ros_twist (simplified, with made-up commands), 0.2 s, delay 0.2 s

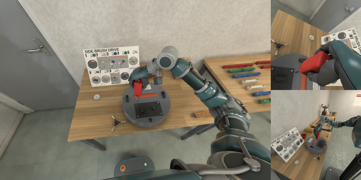R 464 -78 1052, 1 0 -100, 39 92 0, 36, tips 15 22 124, 21 73 125, 3 73 125, -13 66 121, -28 69 109. Base. Camera 127 -14 1492, 58 -8 -81, -14 -99 0

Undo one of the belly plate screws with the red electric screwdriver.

twist: {linear: {x: -0.006, y: 0.004, z: -0.014}, angular: {x: 0.00, y: 0.00, z: 0.00}}
gripper: {position: 0.022}
thumb: {thumb_x: 0.000, thumb_y: 0.000, thumb_z: 0.000}
index: {index_x: 0.000, index_y: 0.000, index_z: 0.000}
middle: {middle_x: 0.000, middle_y: 0.000, middle_z: 0.000}
ring: {ring_x: 0.000, ring_y: 0.000, ring_z: 0.000}
little: {little_x: 0.000, little_y: 0.000, little_z: 0.000}
cmd_vel: {linear: {x: 0.000, y: 0.000}, angular: {z: 0.00}}
